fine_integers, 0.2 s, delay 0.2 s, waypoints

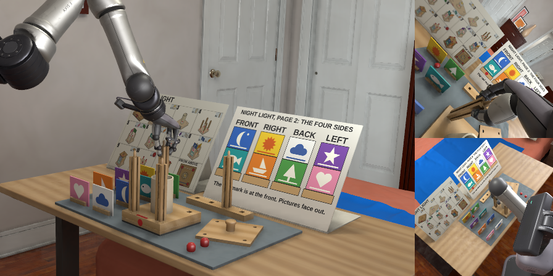R 348 -401 181, 2 2 -100, 89 -45 1, 15, tips 12 24 105, 20 52 106, 5 53 105, -8 35 48. Base. Camera -1076 -964 526, 94 29 -20, 31 -95 4
34775,-40066,18090,-26727,-16391,-392,1546,1215,2412,10486,1994,5160,10584,521,5276,10514,-815,3549,4805,0,0,0

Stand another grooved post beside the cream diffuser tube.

34775,-40066,16890,-26646,-16535,-363,74,1357,3422,10239,1892,4534,10403,486,4989,10386,-811,3459,4887,-17,-7,1
